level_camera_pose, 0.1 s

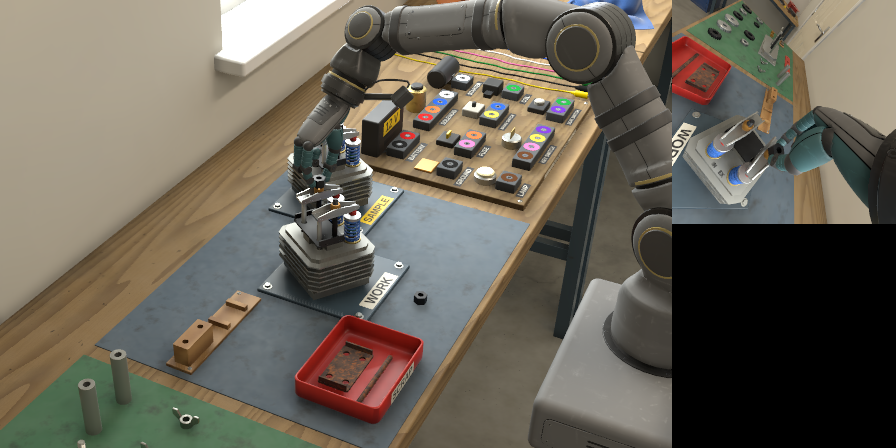R -13 729 1217, 0 100 0, -78 0 -62, 5, tips 12 26 105, 13 51 105, 5 37 62. Base. Camera 887, 1 55 83, 100 -2 0
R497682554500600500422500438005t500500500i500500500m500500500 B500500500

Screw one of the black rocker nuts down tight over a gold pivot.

R497682554500600500401500486000t503518494i503485494m500500497
